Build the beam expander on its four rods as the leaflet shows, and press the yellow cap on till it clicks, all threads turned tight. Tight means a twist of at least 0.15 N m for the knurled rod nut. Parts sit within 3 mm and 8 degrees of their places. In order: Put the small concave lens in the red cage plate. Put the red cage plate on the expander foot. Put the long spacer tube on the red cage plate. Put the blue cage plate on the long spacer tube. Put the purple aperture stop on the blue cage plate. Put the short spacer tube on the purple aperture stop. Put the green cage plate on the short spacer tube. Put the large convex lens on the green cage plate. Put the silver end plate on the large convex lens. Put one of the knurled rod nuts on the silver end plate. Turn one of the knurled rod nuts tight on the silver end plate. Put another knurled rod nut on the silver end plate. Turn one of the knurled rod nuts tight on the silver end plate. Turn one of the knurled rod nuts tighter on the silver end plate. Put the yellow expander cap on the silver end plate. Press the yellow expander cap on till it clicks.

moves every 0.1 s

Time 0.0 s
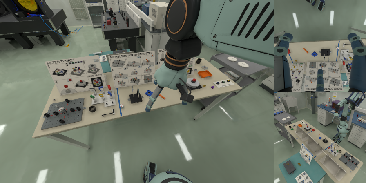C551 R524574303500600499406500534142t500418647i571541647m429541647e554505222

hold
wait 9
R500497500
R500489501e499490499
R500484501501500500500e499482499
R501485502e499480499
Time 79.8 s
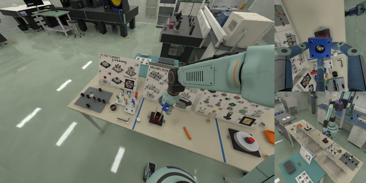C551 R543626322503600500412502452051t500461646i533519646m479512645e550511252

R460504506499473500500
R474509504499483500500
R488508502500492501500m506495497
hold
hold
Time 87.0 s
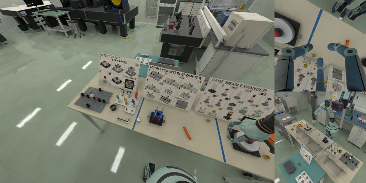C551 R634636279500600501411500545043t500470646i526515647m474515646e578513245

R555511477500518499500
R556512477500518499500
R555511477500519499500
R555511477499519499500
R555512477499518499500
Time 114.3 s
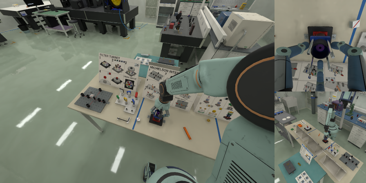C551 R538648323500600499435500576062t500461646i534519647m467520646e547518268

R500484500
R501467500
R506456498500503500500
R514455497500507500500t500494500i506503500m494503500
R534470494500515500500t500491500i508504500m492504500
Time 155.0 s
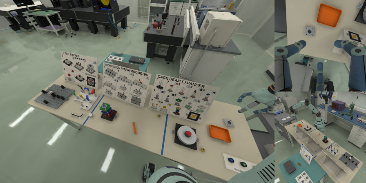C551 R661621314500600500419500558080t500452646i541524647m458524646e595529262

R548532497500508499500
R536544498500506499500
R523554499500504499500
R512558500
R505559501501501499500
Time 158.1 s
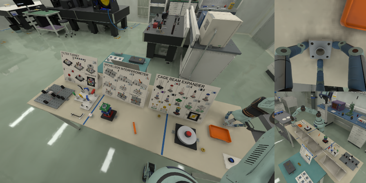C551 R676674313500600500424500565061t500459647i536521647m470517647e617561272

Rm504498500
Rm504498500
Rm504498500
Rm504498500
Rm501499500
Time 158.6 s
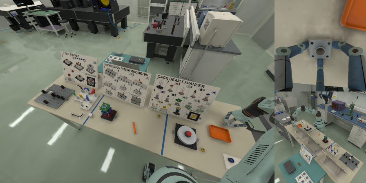C551 R676674313500600500424500565058t500459647i536521647m475514647e617561272

Rt500504499i494496499m505497498
Rt500509498i489493497m509494496
Rt500512497i485491496m513492494
Rm511494495
Ri488491497
Rm507496498
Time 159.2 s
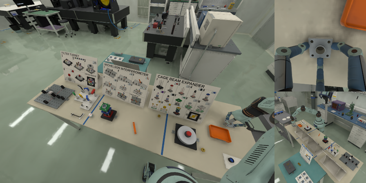C551 R676674313500600500424500565050t500462646i532520646m480511645e617561272

Ri489490497
R500496500
R498482500
R494467499500498500500
R484454498500495500500i489489497m507496497
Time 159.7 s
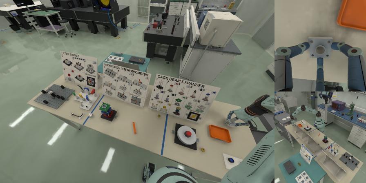C551 R675667313500600500424500564050t500462646i532520646m480511645e615556271

R472452497499492500500
R459459496499488500500
R449471496500485500500
R442479495500483500500i490488496
R440486494499483500500
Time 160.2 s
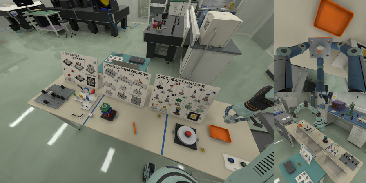C551 R652648311501600501411501545050t500461646i533519647m480511645e598533265

R440488494499483501500
R439488495499482501500
R440488495499482500500
R440488494499483500500
R440488494499483501500
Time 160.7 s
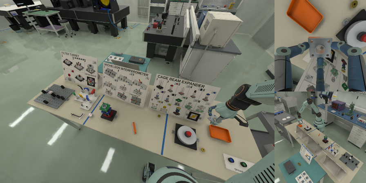C551 R620641308503600500401503515050t500461646i533519646m480511645e578518259

R439488494499482501500
R439488494499482501500t500511498i489488496m505496498
R440488495499483501500
R440488495499483501500
R439488495499483501500
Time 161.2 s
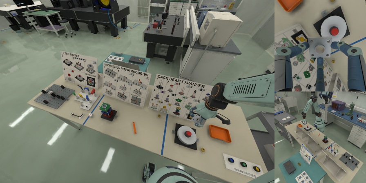C551 R587635305503600499402503482051t500461646i534518646m480511645e561510248

R439488494500482500500
R440488494500482501500
R439488494499483501500t500512497m504497498
R440488495499483501500
R441488495499483501500
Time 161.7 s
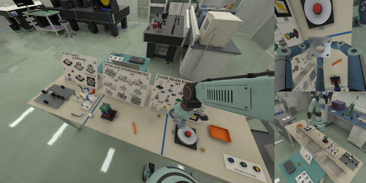C551 R554628302504600500413504451051t500461646i534518646m480511645e552507238

R445489495499484501500
R455491496499487501500
R469494498499492501500i489488495m503497499
R485497500499496501500
hold
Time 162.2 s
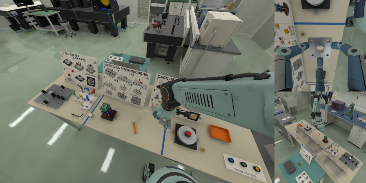C551 R534624300505600499424503435051t500461646i533518646m480511645e550506236

hold
R500500500500500501500
hold
hold
hold
Rt500511497m502497499 B500502500
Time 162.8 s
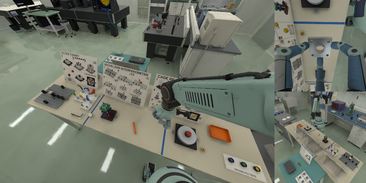C551 R534624300504600499424502435051t500461646i533518646m480511645e550506236

B500505500
B500509500
B500512500
B500515501
B500518501
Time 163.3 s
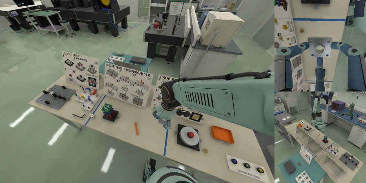C551 R534624301503600499424502435051t500461646i533518646m479511645e550506236

B500521501
B499523500
B499526501
B500529501
B500531501
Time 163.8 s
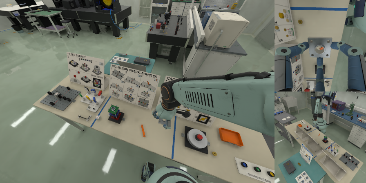C551 R534624301503600499424502435051t500461646i533518646m479511645e550506236

B500533501
B499535501
B499536501
B500538501
B500539501
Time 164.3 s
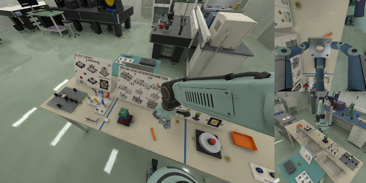C551 R534624301503600499424502435051t500461646i533518646m479511645e550506236

B500539501
R500499500 B499540501
B499540501
B499539501
B500538501
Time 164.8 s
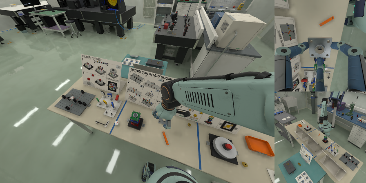C551 R534624301504600499424502435051t500461646i533518646m479511645e550506236

B500538502
B500537502
B499536501
B499534500
B500532501
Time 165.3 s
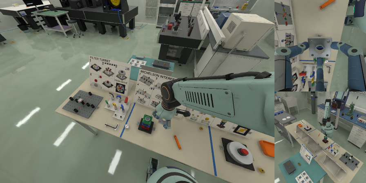C551 R534624301504600499424502435051t500461646i533518646m479511645e550506236

B500530501
B500528501
B500525501
B499523501
B499519500
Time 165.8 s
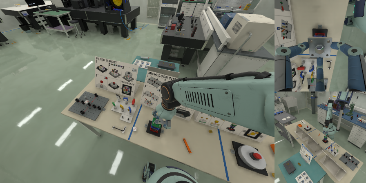C551 R534624300504600499424502435051t500461646i533518646m479511645e550506236

B500517500
B500514501
B500510501
B500506500
B500504500
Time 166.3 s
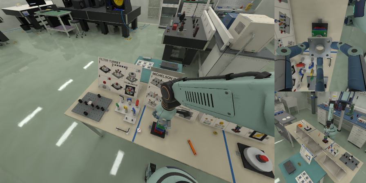C551 R534624301504600499424502435051t500461646i533518646m479511645e550506236

hold
hold
R500500500
hold
hold
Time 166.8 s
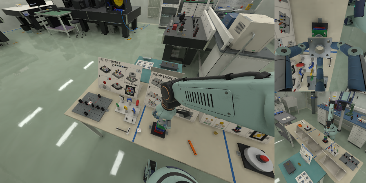C551 R534624301504600499424502435051t500461646i533518646m479511645e550506236

hold
R501507502
R503513504500501500500
R503510504
R501504502
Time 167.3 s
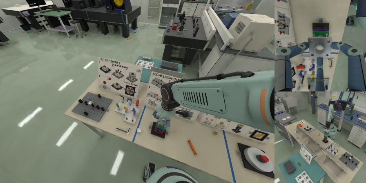C551 R535628302503600499424502435051t500461646i533518646m479511645e549507239

hold
hold
hold
R501500499501502501500
R502501497502503501500
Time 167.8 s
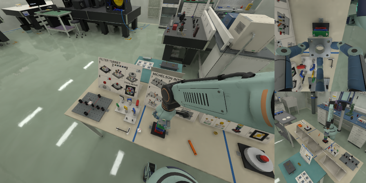C551 R535628301503600500423502437051t500461646i533518646m479511645e549507239

R502503497
R500505499
R500505501
R500505501
R500505500
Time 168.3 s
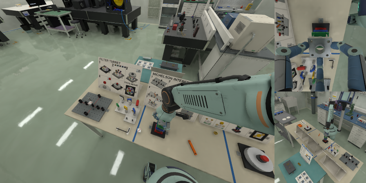C551 R535631301503600501422503437051t500461646i533518646m479511645e549507240

R500505499
R500505500
R500505500
R500505500
R500505500
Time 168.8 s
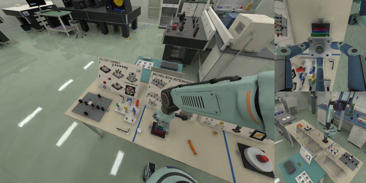C551 R535634301503600501422503437051t500460646i533518646m479510645e549508242

R500505500
R500505500
R500505500
R500505500
R499505500
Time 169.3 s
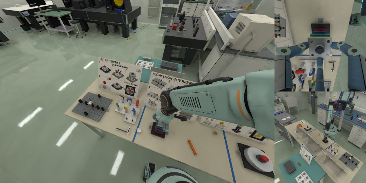C551 R536637301503600501422503437051t500460646i533518646m479510645e548508244

R499505500
R500505500t500512497i490488497m502499500
R500504500
R499503500
hold
R500500500
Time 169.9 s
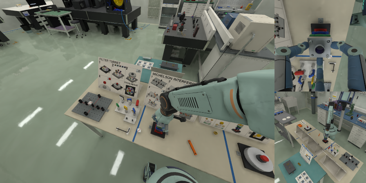C551 R535638301503600501422503437051t500460646i534518646m479510646e548509246

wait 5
Ri489490497m502499499
Rt500506499i495495499m501499500
Rt500499500i501500500m499500500
Rt500497500i502501500m498501500
Rt500496500i504502500m496502500
Rt500493500i507504500m487508500
Ri505504500m484510500
Rt500499500i501501500m487509500
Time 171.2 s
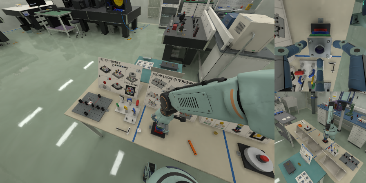C551 R535638301503600501422503437070t500453646i540522646m468517646e548509246

Rt500503500
hold
Ri499500500
hold
hold
R500484500
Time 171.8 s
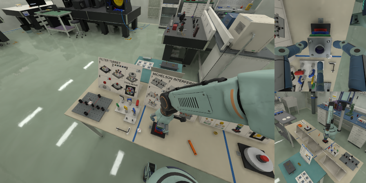C551 R536638301503600501422503437073t500455646i539522646m461522646e548509246

R504471498500501501500t500506500i495497500m505497500
R521476491500505501500t500512500i490494500m510494500
R541490484500510500500t500512500i490494500m510495500
R552499480500513500500t500511500i490494500m510495500
R556502478500513500500t500502500i497498500m503498500
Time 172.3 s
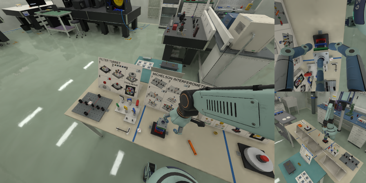C551 R553630294501600501414502450046t500470646i527515646m473516646e552506232

R556504478500513499500t500506498i492496498m508495498
R557505477500514499500t500501500i498499500m501499500
R557505477499514499500t500505499i494497498m506497498
R558504477499514499500t500499500i499500500m501500500
R557504478500514499500t500504499i494497498m506497498
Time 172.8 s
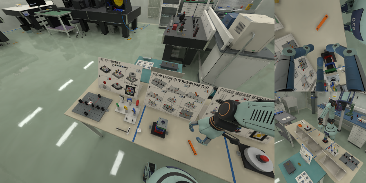C551 R583632282500600501404500473036t500473645i522513645m478513645e553505229

R556504478500514499500t500500501i500500501m500500501
R556505478499514499500t500504499i496497499m504497499
R558505477499514499500t500497501i504502502m496502502
R558505477499514498500
R557504477499514498500
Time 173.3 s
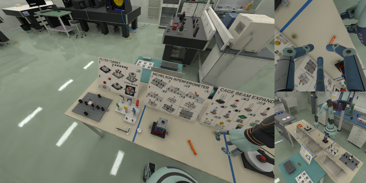C551 R613634269500600502400500499038t500472646i523513646m477513646e562507234

R557504478499513499500
R557504478499513499500
R557505477499514499500
R557505477499514499500
R557505477500514499500
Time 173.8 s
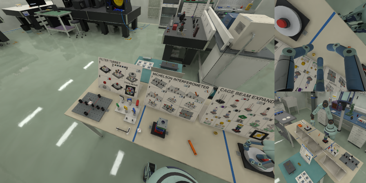C551 R643636257500600501403500524039t500472646i524514647m476514646e581512238

R557505477500514499500
R557504478499514499500
R557504478499514499500
R556505478499514500500
R556506478500514500500
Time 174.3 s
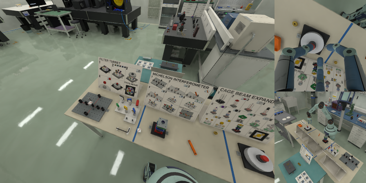C551 R674638245499600501412499548039t500472646i524514647m476514646e602522235

R555509478500513499500
R554514479499513499500
R549525481499512499500
R542537484500510499500
R530547488500507499500
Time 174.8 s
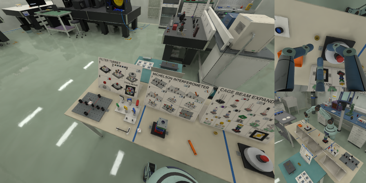C551 R699651234499600501424499566039t500472646i524514647m476514646e623541230

R519550493500505499500
R509543497
R503532500
R501517501
hold
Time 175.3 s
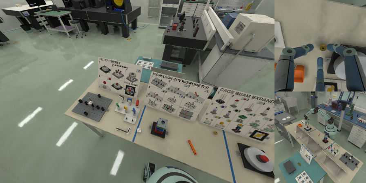C551 R703668233499600501427499568039t500472646i524514647m476514646e632555230

hold
hold
R496502502
R493505503
R494509502499501499500
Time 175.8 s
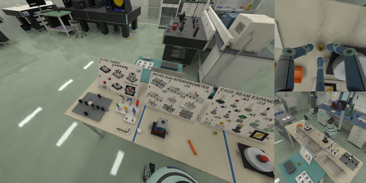C551 R701669234500600500427500568039t500472646i524514647m476514646e631554230

R498512501
R500512500500500500500
R500508500
R500504500
hold
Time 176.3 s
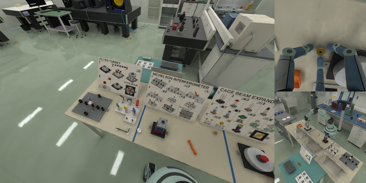C551 R701674234501600500427500568039t500472646i524514647m476514646e632556231

hold
Rt500504500i496498500m504498500
hold
Rt500504500i496498500m504498500
Rt500504500i496497500m504498500
Rt500504500i496497500m504498500
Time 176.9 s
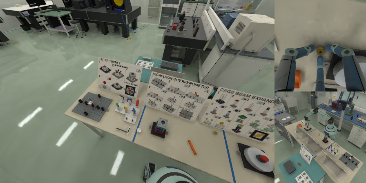C551 R701674234501600500427500568029t500477646i520511647m480511647e632556231

Rt500504500i496497500m504498500
Rt500504500i495498500m504497500
Rt500504500i495498500m504497500
Rt500504500i495498500m504497500
Rt500501500i498499499m502499499
